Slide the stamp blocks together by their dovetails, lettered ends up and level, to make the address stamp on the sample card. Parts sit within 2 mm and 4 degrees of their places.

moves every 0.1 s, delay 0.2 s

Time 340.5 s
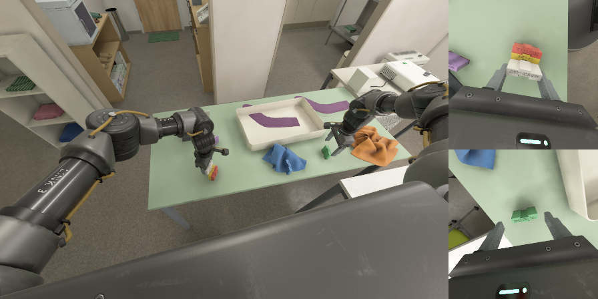C556 R635679367500600500504500600084e626568320 L480679340500600500468500405061e435582311 E486556

hold
hold
hold
L500505500
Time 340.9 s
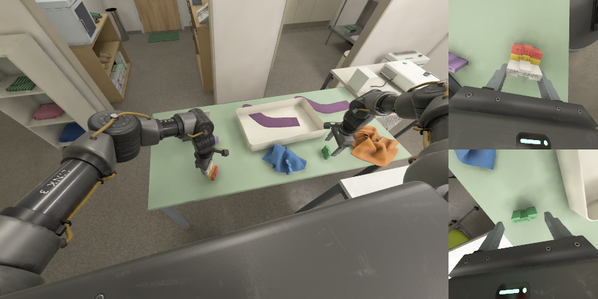C556 R635679367500600500504500600084e626568320 L480680340500600500468500405061e435583311 E486556

L500510500
L500515500
L500517500
L500517500
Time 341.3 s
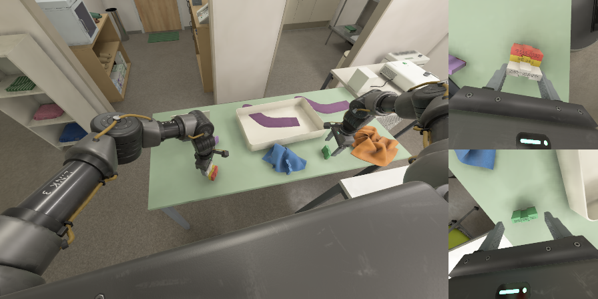C556 R635679367500600500504500600084e626568320 L480683340500600500468500405061e437585310 E486556

L500515499
L500511500
L500507500
L500503500
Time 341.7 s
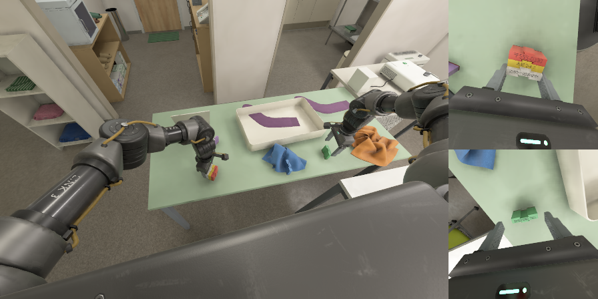C556 R635679367500600500504500600084e626568320 L480689340500600500468500405061e439589308 E486556

hold
hold
L500501500500500499523
L500500500
hold
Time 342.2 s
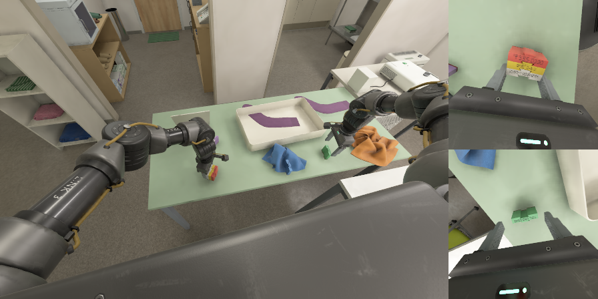C556 R635679367500600500504500600084e625568320 L480690340500600500468500405061e439589308 E486556

hold
hold
hold
hold
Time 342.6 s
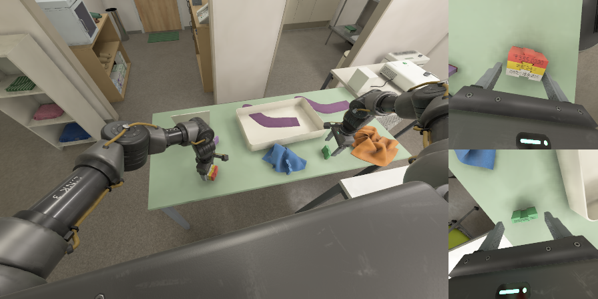C556 R635679367500600500504500600084e625568320 L480690340500600500468500405084e439589308 E486556

R499506500
R499513501
R499522501
R499525501500500501500
R499523500
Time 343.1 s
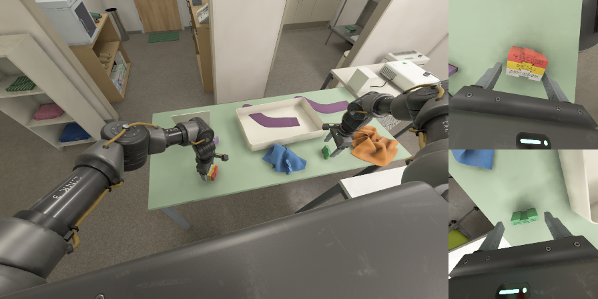C556 R635683368500600500504500600084e623571321 L480690340500600500468500405084e439589308 E486556

R500516500
R500507500
hold
hold
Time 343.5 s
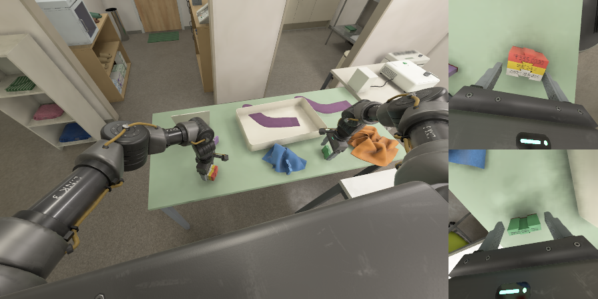C556 R635690368499600500504500600084e620577322 L480690340500600500468500405084e439589308 E486556

R500500500500500500460
R500500500500500500460
R500501500500500500460
R500500500500500500460
R500500500500500500490
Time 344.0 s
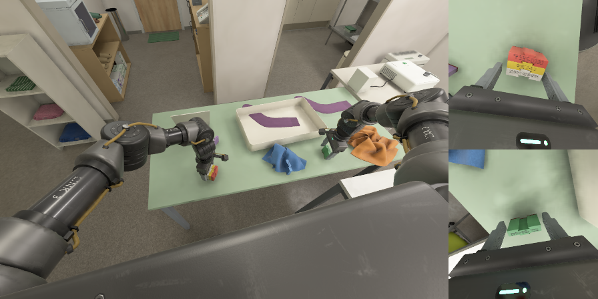C556 R635690368499600500504500600062e620577322 L480690340500600500468500405084e439589308 E486556

R500500500500500499490
R500500499500500499490
hold
hold
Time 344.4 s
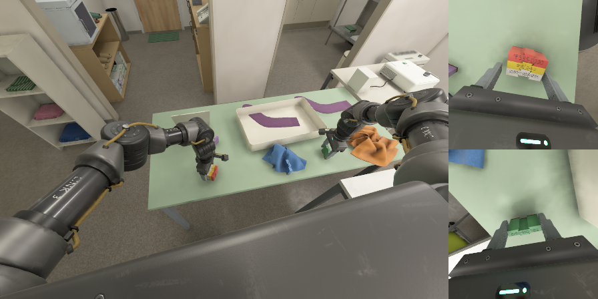C556 R635690368500600500504500600061e620577322 L480690340500600500468500405084e439589308 E486556

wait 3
R499492501 L499492500
R498482501 L498483499
R496465503 L493469498
R493454506 L486462494e472473508
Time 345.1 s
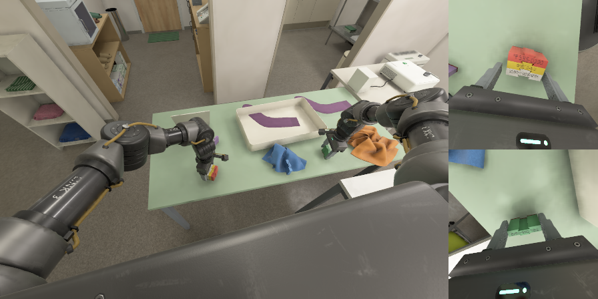C556 R635689368500600500504500600061e621575322 L480688340500600500468500405084e437587309 E486556

R484450515500501500500e506471499 L471462490
R474455524e493479509 L457470485
R464469534499502500500e475491521 L447479483
R457483540499503500500e460498529 L444485483499500500500
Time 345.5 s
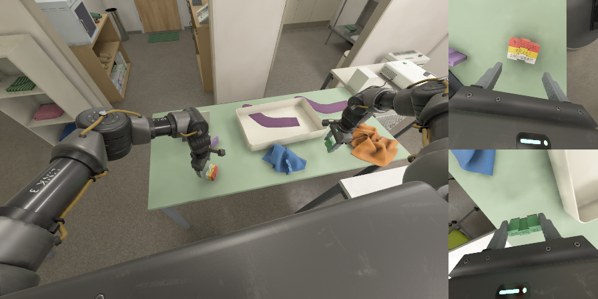C556 R631672372500600501504499600061e624564322 L473675338500600501468501405084e422578311 E486556

R453493543500503500500 L442490481
R453495542500503500500 L443491481
R451496538501503500500 L443492480
R448496533501503500500 L443493480
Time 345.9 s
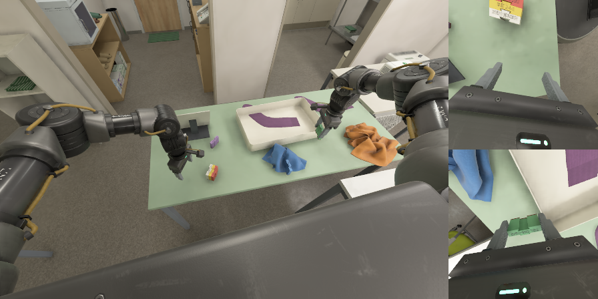C556 R615665387500600500508500600061e607565334 L452669331500600500468501405084e400574306 E486556

R444498526500503500500 L443495480
R441498520500503500500 L443495481e454490471
R439499512500503500500 L444495481e456488469
R438500506501503500500 L445494481
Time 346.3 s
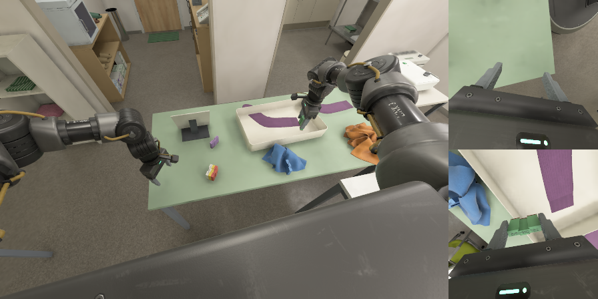C556 R594664399499600500512500599061e585569342 L430666324500600500468500405084e380571295 E486556

R437500500501503500500 L452495482
R438500495500504500500 L459496485
R439500490 L471497490
R440501486500503500500 L481498494
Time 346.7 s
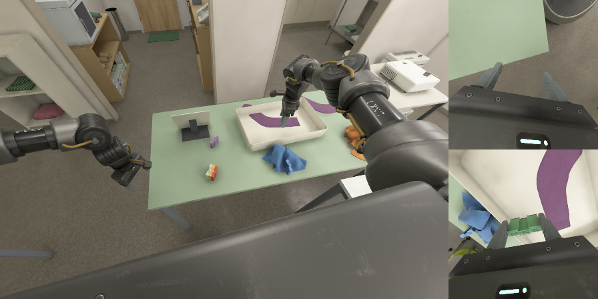C556 R571664401500600500516500599061e575568344 L410664317500600500468500405084e366567283 E486556

R441502481500503500500 L491499497
R443502476500503500500
R446502470500503501500
R447501466
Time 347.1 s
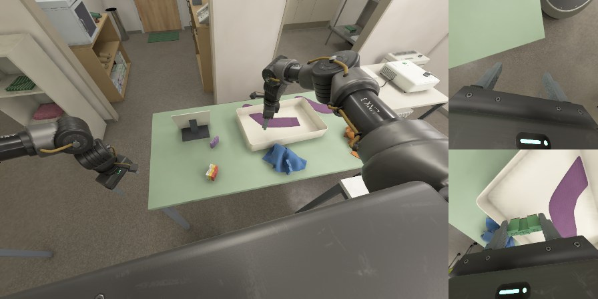C556 R547665395500600500521500598061e570567345 L403664315500600500468500405084e362566279 E486556

R449501463499502500500
R450502462499502500500
R450502461499503500500
R452502461500503500500e477503500
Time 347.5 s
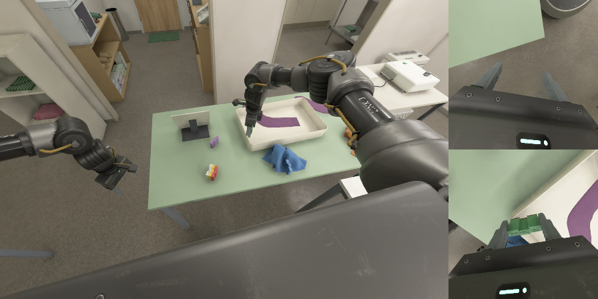C556 R527665382500600500524500597061e565568345 L403664315500600500468500405084e362566280 E486556

R450502461500502500500
R451502462500502500500
R451502461499503500500
R451501462
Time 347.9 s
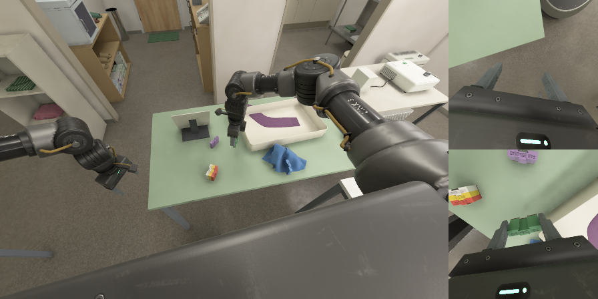C556 R508666368500600500527500596061e555570344 L403664315500600500468500405084e362566280 E486556

R451502461500502500500
R453504462500502500500
R460510465
R470515471500501500500
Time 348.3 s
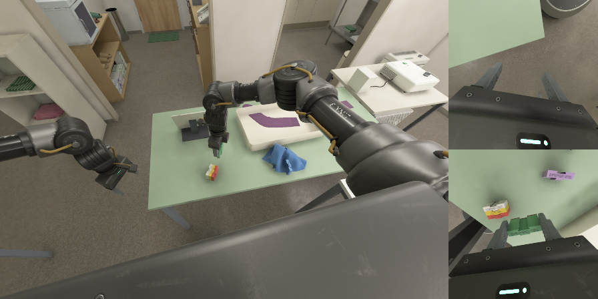C556 R489667353500600500530500595061e541573342 L403664315500600500468500405084e362566280 E486556

R481516478
R489511487
R495506493500500501500
hold
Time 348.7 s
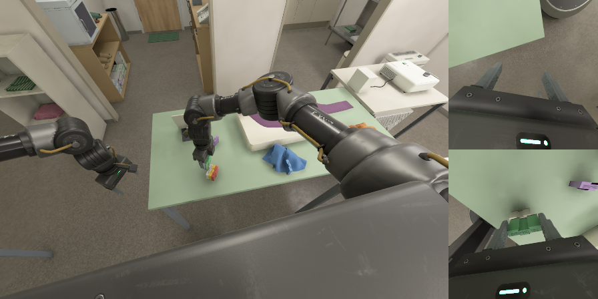C556 R478672343500600500532500595061e532578338 L403664315500600500468500405084e363566280 E486556

R500500500
hold
hold
R500505500500501500500
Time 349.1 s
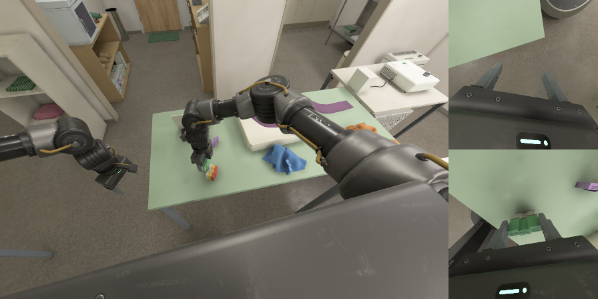C556 R477673341499600500532500595061e532578338 L403664315500600500468500405084e362566280 E486556

R500509500
R500511500500501499500
R500509500
R500508500
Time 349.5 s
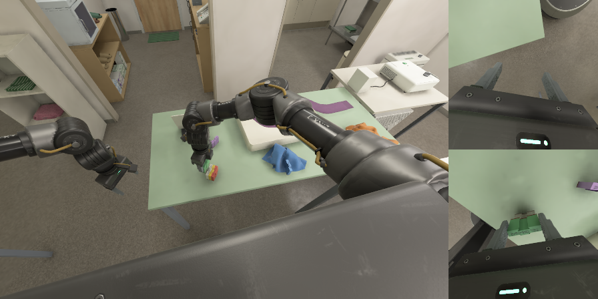C556 R477676342500600500533500595061e531580337 L403664315500600500468500405084e362566280 E486556

R500506500
R501504499
R502502499
R502502499
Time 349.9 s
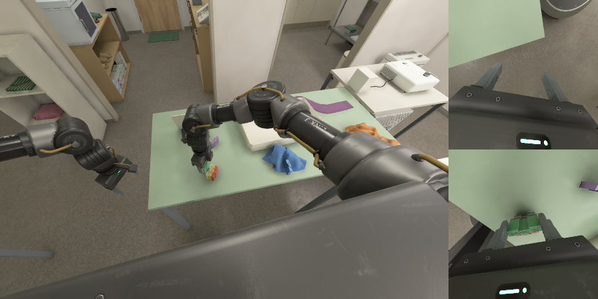C556 R477678341500600500533500594061e530582336 L403664315500600500468500405084e362566280 E486556

R501502500
R500503500
R500504500
hold
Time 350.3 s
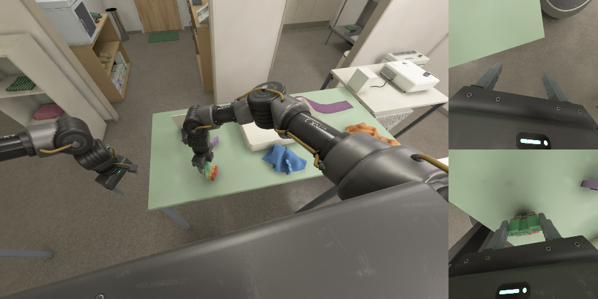C556 R477679341500600500533500594061e531582336 L403664315500600500468500405084e362566280 E486556

hold
hold
R500505500
R500511500
R500516500
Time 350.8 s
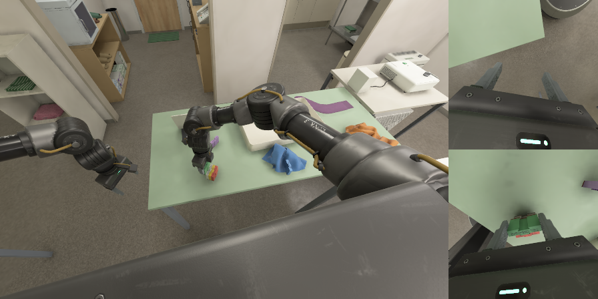C556 R477680341500600500533500594061e530583336 L403664315500600500468500405084e362566280 E486556

R500517500
R500516500
R500515500
R500511500
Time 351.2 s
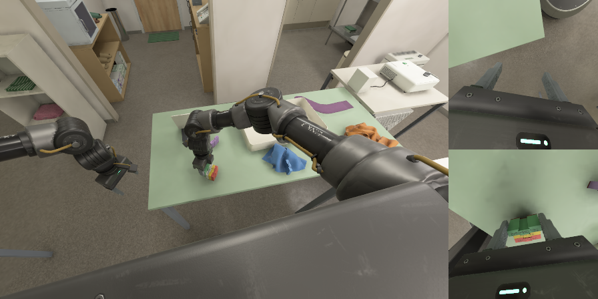C556 R477686341500600500533500595061e529587334 L403664315500600500468500405084e363566280 E486556

R500507500
R500503499
R500501500
hold
